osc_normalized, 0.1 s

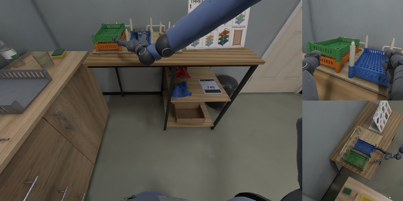R 899 81 119, 93 36 -1, 36 -93 0, 151, tips 0 -87 177, 15 86 179, -15 86 179. Base. Camera 136 -7 380, 69 -3 -72, -5 -100 0

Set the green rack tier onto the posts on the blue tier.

[0.000, -0.001, 0.025, 0.000, 0.000, 0.000, -1.00, 0.000, -0.008, 0.001, 0.000, 0.000, 0.000, 0.000, 0.000, 0.000, 0.000, 0.000, 0.000]
